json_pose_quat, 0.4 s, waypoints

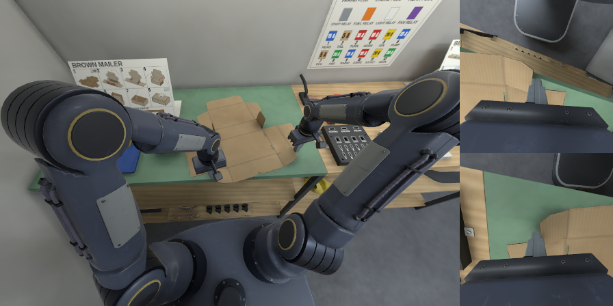R 421 -369 41, 0 -1 -100, -16 99 -1, 0. L 357 12 40, 0 1 -100, -17 99 1, 0. Base. Head -9 56. Camera 42 -12 652, 55 -9 -83, -16 -99 0
{"right": {"position": [0.421, -0.369, 0.041], "rotation": [0.000, -0.082, 0.997, -0.007], "gripper": 0.000}, "left": {"position": [0.357, 0.012, 0.040], "rotation": [0.001, 0.085, -0.996, -0.005], "gripper": 0.000}, "base": [0.000, 0.000, 0.000], "head": [-0.158, 0.979]}

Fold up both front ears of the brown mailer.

{"right": {"position": [0.416, -0.335, 0.073], "rotation": [-0.001, -0.083, 0.997, -0.001]}, "left": {"position": [0.364, -0.022, 0.073], "rotation": [0.000, 0.084, -0.996, 0.000]}, "head": [-0.160, 0.978]}
